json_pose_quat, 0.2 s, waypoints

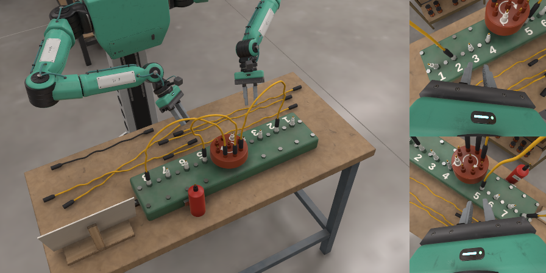R 597 7 214, 55 28 -79, 65 -74 20, 25. L 593 296 171, 60 -25 -76, -56 -81 -17, 25. Base. Camera 1676 -382 1320, -63 27 -72, 44 89 -5
{"right": {"position": [0.597, 0.007, 0.214], "rotation": [0.024, -0.872, -0.363, -0.327], "gripper": 0.025}, "left": {"position": [0.593, 0.296, 0.171], "rotation": [0.022, 0.886, -0.308, 0.345], "gripper": 0.025}, "base": [0.000, 0.000, 0.000]}

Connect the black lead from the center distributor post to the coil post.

{"right": {"position": [0.569, -0.051, 0.202], "rotation": [-0.002, -0.869, -0.415, -0.268]}, "left": {"position": [0.566, 0.245, 0.165], "rotation": [-0.004, 0.886, -0.366, 0.285]}}
